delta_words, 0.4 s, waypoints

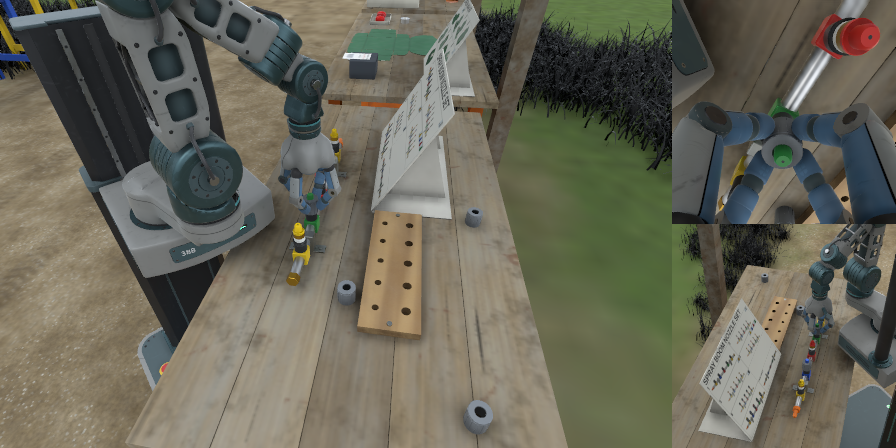R -62 492 657, 1 100 0, 91 0 -41, 28, tips 0 -24 157, 23 0 157, 0 22 157, -24 0 157. Base. Camera 588, -1 65 76, 100 2 0

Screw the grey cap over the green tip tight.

R left 2 near 2 cw 49 tipleft 1 close 15t500513494i480500490m500480490r522500489 B500500500
